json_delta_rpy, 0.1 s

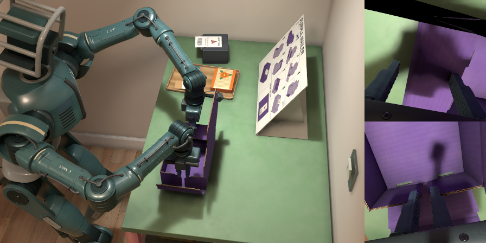R 520 -119 74, 1 2 -100, 100 -3 1, 17. L 529 92 90, -1 -1 -100, -2 -100 1, 72. Base. Camera 713 -1127 1391, -13 68 -72, 99 15 -3

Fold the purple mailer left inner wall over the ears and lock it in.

{"right": {"grip": 0.16}, "left": {"position": {"x": 1.2, "y": 1.5, "z": -9.4}, "rotation": {"roll": 0.3, "pitch": -0.3, "yaw": -0.1}, "grip": 0.59}}
